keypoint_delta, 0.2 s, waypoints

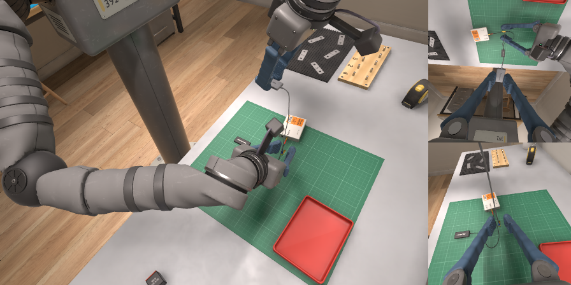R 102 533 348, 51 60 61, 79 -6 -61, 20. L 65 336 387, -25 94 24, -70 0 -72, 18. Camera 594, -10 81 58, 99 12 0

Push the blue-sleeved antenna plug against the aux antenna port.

R501501501501500500501500500 L500500500513500513487500487
